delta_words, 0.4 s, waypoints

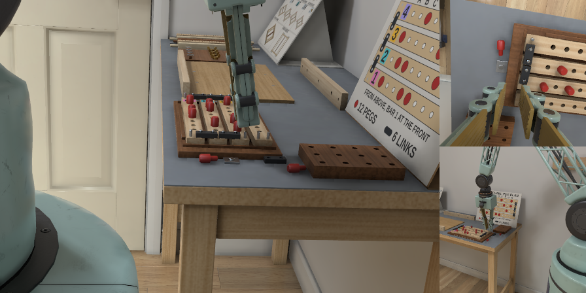R 56 246 933, 19 98 6, -11 -4 99, 24. Camera 327, 2 32 95, 100 -6 0

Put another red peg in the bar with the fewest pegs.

R right 33 up 3 near 32 tipaway 5 ccw 5 tipright 26
